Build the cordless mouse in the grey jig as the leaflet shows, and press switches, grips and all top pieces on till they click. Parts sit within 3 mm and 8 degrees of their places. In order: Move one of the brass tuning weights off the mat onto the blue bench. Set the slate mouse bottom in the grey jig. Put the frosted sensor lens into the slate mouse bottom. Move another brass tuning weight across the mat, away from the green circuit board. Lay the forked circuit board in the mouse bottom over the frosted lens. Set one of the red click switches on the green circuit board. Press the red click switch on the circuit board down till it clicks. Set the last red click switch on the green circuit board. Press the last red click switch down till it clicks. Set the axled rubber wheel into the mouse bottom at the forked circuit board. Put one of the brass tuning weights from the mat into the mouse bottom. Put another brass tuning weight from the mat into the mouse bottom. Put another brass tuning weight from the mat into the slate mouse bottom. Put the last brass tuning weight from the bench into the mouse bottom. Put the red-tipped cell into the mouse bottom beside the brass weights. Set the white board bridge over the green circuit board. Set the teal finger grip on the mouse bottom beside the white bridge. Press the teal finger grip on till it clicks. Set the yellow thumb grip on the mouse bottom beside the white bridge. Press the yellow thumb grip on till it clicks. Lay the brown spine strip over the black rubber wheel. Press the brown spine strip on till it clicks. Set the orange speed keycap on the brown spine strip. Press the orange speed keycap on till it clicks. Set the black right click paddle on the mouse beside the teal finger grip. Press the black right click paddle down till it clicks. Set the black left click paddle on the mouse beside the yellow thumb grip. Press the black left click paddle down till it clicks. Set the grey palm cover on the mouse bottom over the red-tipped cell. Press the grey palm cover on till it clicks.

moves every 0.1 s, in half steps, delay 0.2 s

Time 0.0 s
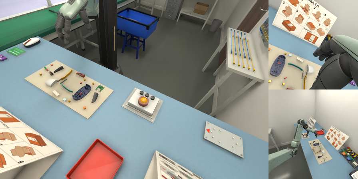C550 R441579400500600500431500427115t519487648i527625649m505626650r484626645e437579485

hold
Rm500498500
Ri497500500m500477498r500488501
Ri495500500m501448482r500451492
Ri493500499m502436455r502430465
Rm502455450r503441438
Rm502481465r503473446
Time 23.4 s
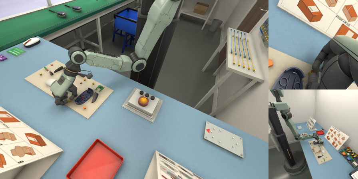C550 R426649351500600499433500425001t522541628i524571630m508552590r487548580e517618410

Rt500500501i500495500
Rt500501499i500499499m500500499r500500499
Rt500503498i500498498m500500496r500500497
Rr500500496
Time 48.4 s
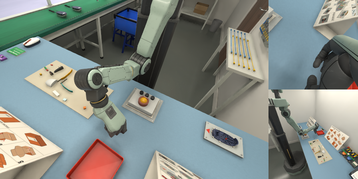C550 R490635311485599502580514441010t522535628i524577630m508553589r487548579e519603388

R392504542499502496500
R393504546499502496500
R394506548499502496500
R396506553499500496500
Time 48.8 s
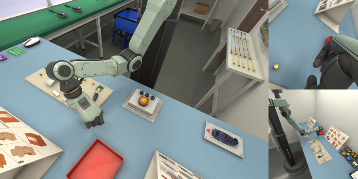C550 R465636320489599502579510439011t522535629i524578630m508553590r487548580e506599388

R400506556499498496500
R402508562499496496500
R408508566499494496500
R420510565499492496500
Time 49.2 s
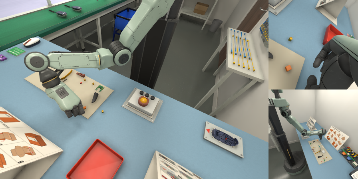C550 R442638331493600500579506439011t522535629i524578630m508553590r487548580e491591390

R433510565499488496500
R449510556500484496500
R468512545503480497500
R486510529504482499500
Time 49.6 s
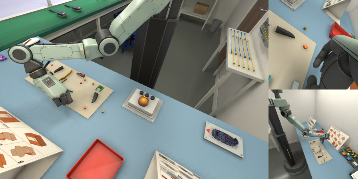C550 R423640347498600498584500446011t522535629i524578630m508553590r487548580e476580393

R496504512
R501500502
hold
hold
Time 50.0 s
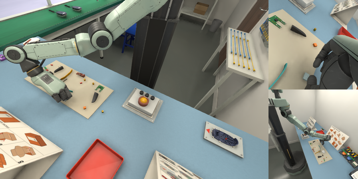C550 R419642353500600499589500454011t522535629i524578630m508553590r487548580e469573393

R502516499
R502532499
R502532499
R500524500
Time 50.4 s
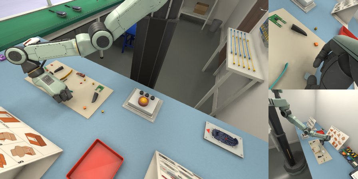C550 R420645353500600500589500454011t522535629i524578630m508553590r487548580e469573393

R500516500500500500500
R500510500
hold
R500502500
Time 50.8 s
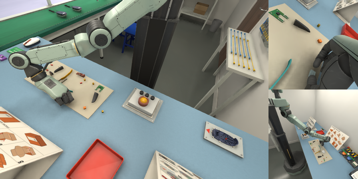C550 R420649353500600500589500454011t522535629i524578630m508553590r487548580e468571392

Rt500502500i500499501
Rt500505500i500496501
Ri500495500
Ri501494500
Ri501495500
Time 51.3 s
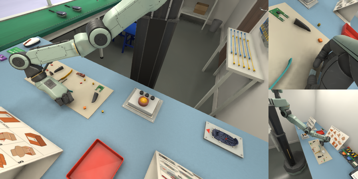C550 R420650352500600500589500454008t522537629i524577631m508553590r487548580e467570392

Ri501495500
Rt500498499i500499499
Rt500501498i500498498m500500497r500500498
Rt501502498i500498498m500499496r500500496
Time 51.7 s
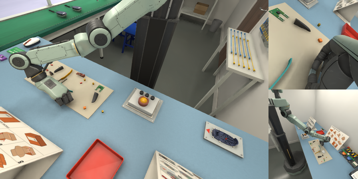C550 R420650353500600500589500454003t522540629i524571631m508553590r487548580e467570392

R500498500t501504499i501496499
R500494500m500500496r500500496
R500486500m500500496r500500497
R500478500i500496498m500500496r500500497
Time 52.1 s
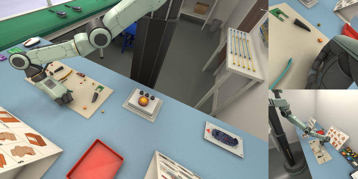C550 R420650353500600500589500454003t522538628i524570630m508552586r487548576e467570392

R502468499t500504498m500500496r500501497
R502464499
R500476500m500501497r500501498
hold
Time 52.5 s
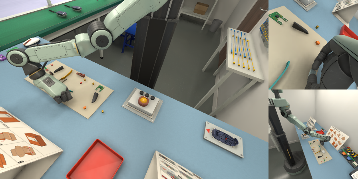C550 R420645353500600500589500454003t522538629i524570631m508552581r487549572e469573393

Rr500501498
hold
R503498497
R508494482497510499500
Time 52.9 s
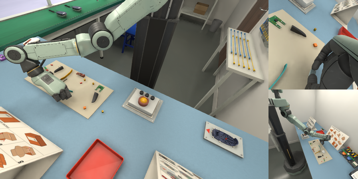C550 R420642353500600500589500454004t522538629i524570631m508553578r487550570e469573393

R518488463494518500500
R543486438492516501500
R570488421492510501500
R586492417494504500500
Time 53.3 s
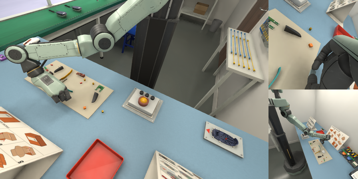C550 R422641348500600498585499448004t522538629i524570631m508553578r487550569e472576393

R594494421494498500500
R597494428496492500500
R599496434496490501500
R602496437496488501500
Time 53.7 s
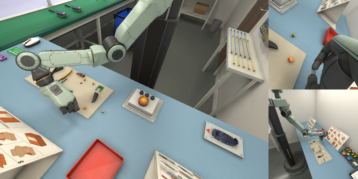C550 R436639333499600494583498445004t522538629i524570631m508553578r487550569e486587389

R606496442497486499500
R608498445498484501500
R607498450498484501500
R609498454498482501500
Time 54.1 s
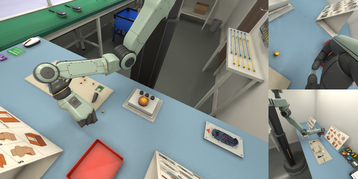C550 R462637317498600491588498453004t522538629i524570631m508553578r487550569e499594385

R610498457498480501500
R611498461500480500500
R613500465500480500500
R614500468500478500500
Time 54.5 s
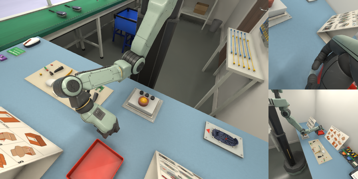C550 R483637307497599490593499464004t522538629i524570631m508553578r487550569e511598382

R615498470500478500500
R615500475500476500500
R616500478500476500500
R617500480500474500500
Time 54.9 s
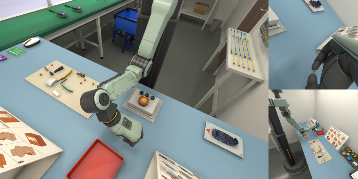C550 R512637299497599490598501481004t522538629i524570631m508553578r487550569e521600379

R616500483500474500500
R615500487500474500500
R617500491500472500500
R616500496501472502500
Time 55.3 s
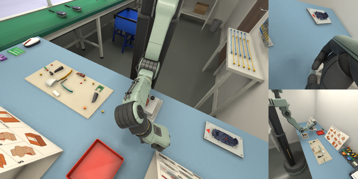C550 R534637295498600490600502499004t522538629i524570631m508553578r487550569e531600375

R618502499503472501500
R617502502502470499500
R615500504502470499500
R615502509503468501500
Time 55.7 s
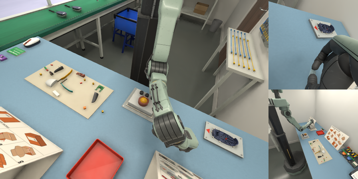C550 R564637294498600491597504522004t522538629i524570631m508553578r487550569e541598371

R614502512501468502500
R614502518502468499500
R613502520502466499500
R612504523503464501500
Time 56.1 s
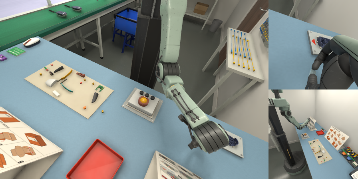C550 R590638296498600492589505545004t522538629i524570631m508553578r487550569e553595365

R610504528504464500500
R607506533504462500500
R598508537504460500500
R572508532504466500500
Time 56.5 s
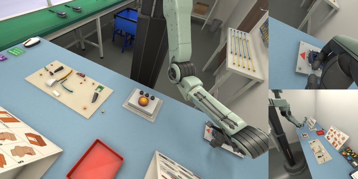C550 R615639302498600495573505568004t522538629i524570631m508553578r487550569e567589360

R541508523504474499500
R517506511504486499500
hold
R498498501
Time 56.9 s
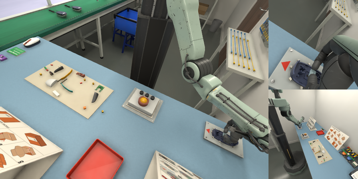C550 R631641309498600497555503584004t522538629i524570631m508553578r487550569e579581357

hold
hold
R499512498
R499524498
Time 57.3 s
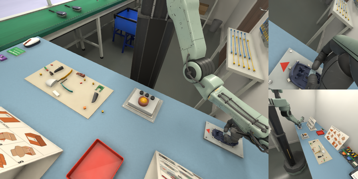C550 R632641310499600499551502586004t522538629i524570631m508553578r487550569e580581357

R499524498
R501516497
R500510500
R500508500
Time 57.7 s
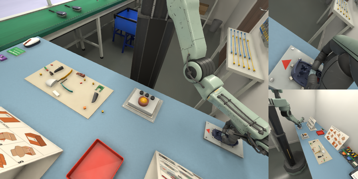C550 R632644309499600499552502586004t522538629i524570631m508553578r487550569e580580356

R500506500
R500504500
R500504500
R500504500
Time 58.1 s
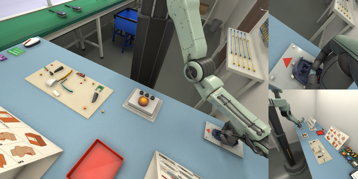C550 R632647309499600499552502586004t522538629i524570631m508553578r487550569e580580356

hold
hold
Rt500503499
Rt500501500i500499500
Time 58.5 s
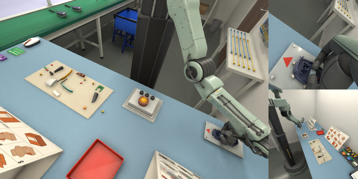C550 R632648309499600499552502586004t522538629i524570631m508553578r487550569e580579356

Rt500499500i500501500
hold
Rt500498500i500502500
Rt500498500i500502500m500500501r500500501
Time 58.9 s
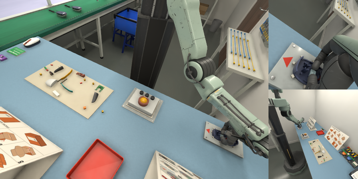C550 R632648309499600499552502586004t522538629i524570631m508553578r487550569e580579356

Rt500496500i499505500
Rt500498500i499505500m500500502r500499502
Rt500501500m500499506r500499505
R500496500m500500507r500499507
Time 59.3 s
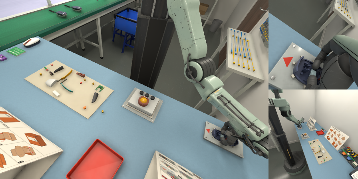C550 R632648309499600499552502586008t522536629i524573631m508553579r487550570e580579356

R500490500m500500507r500499506
R500482500r500499504
R500474500m500500503r500500503
R502476499r500500502
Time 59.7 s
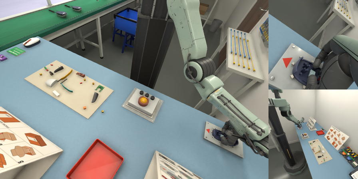C550 R632647309499600499552502586009t522536629i523576631m508553586r487549577e580580356

R504484499
R504492499
hold
hold
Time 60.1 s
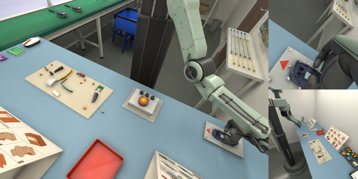C550 R632642309499600498552502586009t522537629i523577631m508552589r487548579e580580356

R482496492498512501500t500501500i500498500
R460490485497526499500t500501499i500498499
R428490481497536499500t501503498i501496498m500500497r500500497
R403492478497544499500t500499500i500499500m499500501r500500501
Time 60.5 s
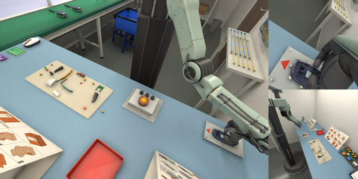C550 R630641308498600498557503582008t522537629i523576631m508552589r487548580e579581356

R391494480497546499500t500501500i500498500m499500500r500500499
R388496483498544501500t500502500i500498500m500500497r500500497
R389498490500542500500t500499500i500501500m500500501r500500501
R388498494500540500500t500499501r500500502
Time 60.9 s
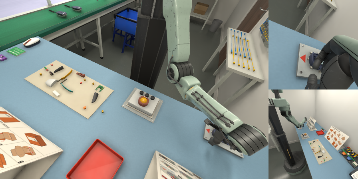C550 R609639303499600496581503559006t522538628i524573630m508552588r487548579e565591363

R388498499500540500500t500499501
R386498506500540500500
R387500512500540500500
R387500514499538503500
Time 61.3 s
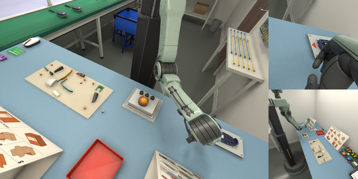C550 R584638302499600496595502531007t522538629i524575630m508552590r487548579e551599371

R389500517501538502500
R388500522500538500500
R389500528500538500500
R391498534501536502500
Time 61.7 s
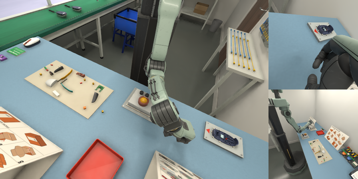C550 R562638305498600497600502505006t522538629i524575630m508552590r487548580e541604382

R394500537501536502500
R396500541500536500500
R395500545500536500500
R397502549503536501500
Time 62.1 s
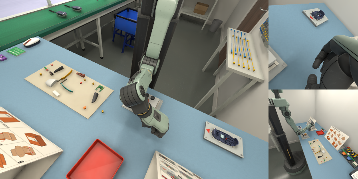C550 R535638313498600497596501473006t522538629i524575630m508552590r487548580e534608393

R398502552503536501500
R400500556501538502500
R404502561501538502500
R408502566502536499500
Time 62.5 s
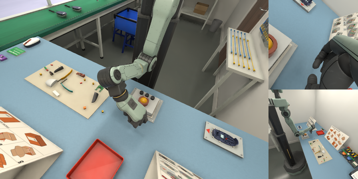C550 R512638324499600497585500447006t522538629i524575630m508552590r487548580e531609402

R409502570502536499500
R410502572503536501500
R413502575503536501500
R416502578503538501500
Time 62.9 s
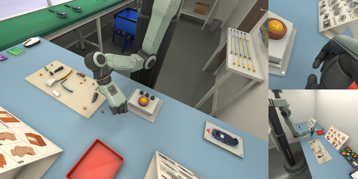C550 R491638339500600497566498425006t522538629i524575630m508552590r487548580e530611410

R420504581503538501500
R423504584502538499500
R426504587502538499500
R430506590503538501500
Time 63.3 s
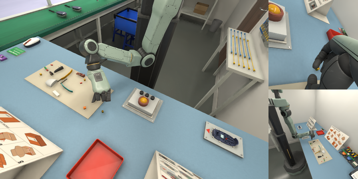C550 R473638356500600498541498409006t522538629i524575630m508552590r487548580e530611415

R432506591504538500500
R437508587504538500500
R450510571503530501500
R465510548503518501500
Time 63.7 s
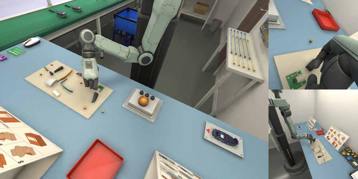C550 R457639376501600498512498401006t522538629i524575630m508552590r487548580e528611419

R481506522
R494502507
R500500500503500501500
hold
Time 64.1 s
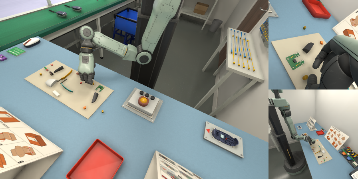C550 R451641385500600499501499400006t522538629i524575630m508552590r487548580e527611421

R499502498
R497516499
R498530501
R500530500
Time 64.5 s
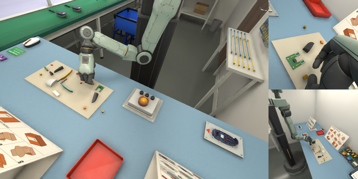C550 R451641385500600500500500400006t522538629i524575630m508552590r487548580e527611421

R500524500
R500518500
R500512500
hold
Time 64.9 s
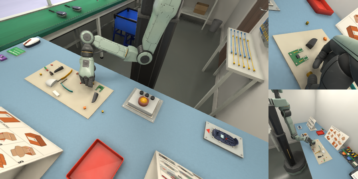C550 R451648385500600500501500400006t522538629i524575630m508552590r487548580e528611421

hold
Rt500502500i500499500
Rt500506500i500495500
hold
Ri501495500
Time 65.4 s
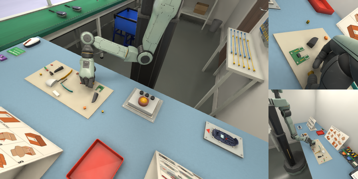C550 R451649385500600500500500400006t522538629i524575630m508552590r487548580e529611421

Rt500502500i501495500
Rt500502500i501495500
Rt500503500i500495500
R500502500t500500499i500499499
